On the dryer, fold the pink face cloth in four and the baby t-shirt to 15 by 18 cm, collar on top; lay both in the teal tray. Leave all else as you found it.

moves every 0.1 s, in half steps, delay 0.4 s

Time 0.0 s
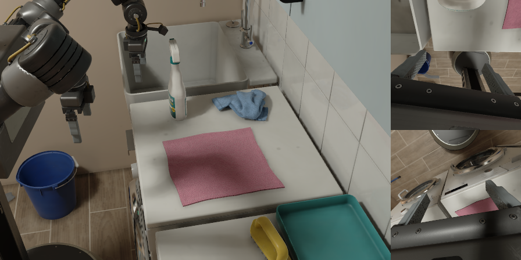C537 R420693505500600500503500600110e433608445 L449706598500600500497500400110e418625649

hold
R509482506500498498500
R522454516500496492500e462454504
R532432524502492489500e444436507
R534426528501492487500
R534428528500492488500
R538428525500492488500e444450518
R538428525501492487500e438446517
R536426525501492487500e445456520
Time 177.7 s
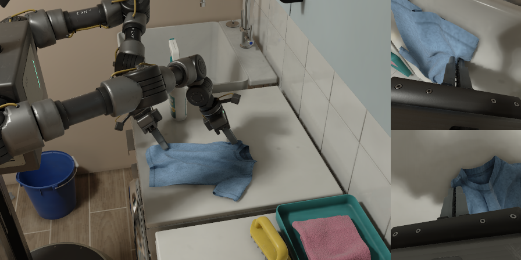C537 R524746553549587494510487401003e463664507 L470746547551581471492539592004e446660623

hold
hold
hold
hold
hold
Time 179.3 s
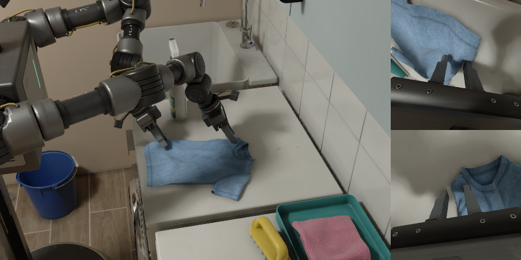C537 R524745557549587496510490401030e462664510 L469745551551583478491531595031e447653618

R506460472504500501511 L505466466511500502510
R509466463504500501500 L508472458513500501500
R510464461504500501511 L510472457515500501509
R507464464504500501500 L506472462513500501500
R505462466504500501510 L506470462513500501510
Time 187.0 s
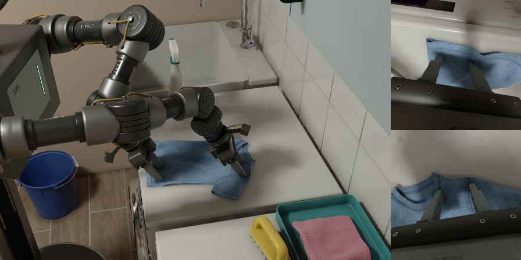C537 R528749523548587503505500400052e455668479 L466748520548588503494500600051e460643548

R500508510 L500506510498500500492
R500510512 L500506512498500500490
R499510515 L500506512498500502490
R499508513498500502490 L500506512500500502490
R499510513498500502490 L500506512500500502492
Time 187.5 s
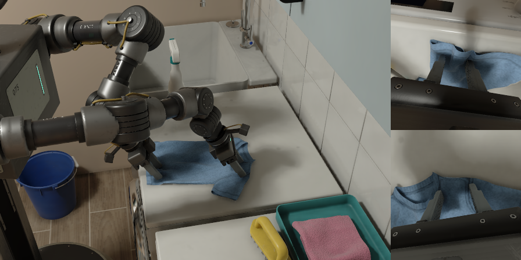C537 R528749523549587503505500400051e455668479 L466749521549587503494499600039e460643548

R499510513500500502490 L500506512500500500491
R499510515500500502490 L501506514498500500493
R499508516500500502490 L501506514498500502495
R499508513498498500490 L500506512500500502500
R499510506498498500493
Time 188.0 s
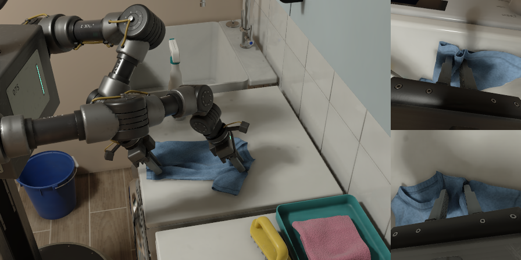C537 R528749526549587502505500400031e454669483 L465748523549587503494500600015e460643550

R500510502500500502494
R500508500500500502500
L502508502500500502490
hold
hold
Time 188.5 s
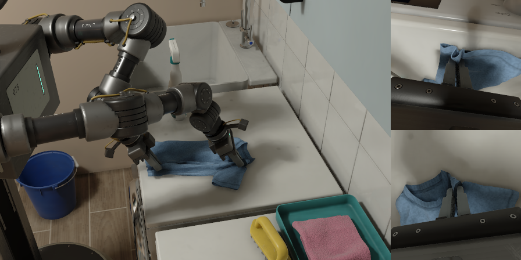C537 R528749529549587502505500400007e453670486 L465748526549587503495500600004e461643551

R500500502500500502490 L501502504
R501492506 L501498506
R500480510502500502500 L502492508
R499468515504500501500 L500484510502500502500
R499462515504500501500 L497480513
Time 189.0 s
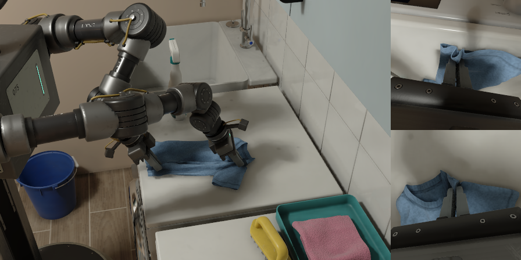C537 R528749529549587503505500400005e453670486 L465749526549587503495500600004e461643551

R497464517504500501500 L496482511504500499500
R498466519506500501500 L499482513504500501500
R498468519508500500500 L501484514506500501500
R500466520510500500500 L501484516511500502500
R499466525515500501500 L499484516515500501500
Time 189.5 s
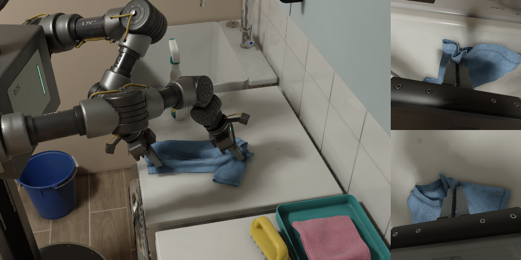C537 R528743531548588505505503400004e453666486 L465746528548588504495498600004e461640553

R495466526515500501500 L499482516516500501500
R495466527515500501500 L497484517516500501500
R496464531516500501500 L500484518516500501500
R495466534516498501500 L500484520516500501500
R493466536515498501500 L501486522516500501500
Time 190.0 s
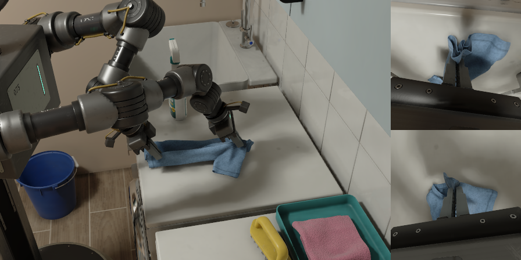C537 R528735537547587512505511401004e453661485 L466741532547587511495491599004e460635554

R493468534515500501500 L498486521516500501500
R494472530512500500500 L500488518515500501500
R496478521510500500500 L500492512510500500500
R499488513 L501496506
hold
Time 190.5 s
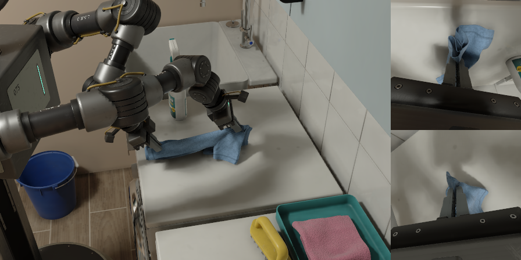C537 R526726545547585524505524403004e454658483 L465737537547585523495476597004e457632550

hold
hold
hold
hold
R501500496506500501500 L498500500502500502500
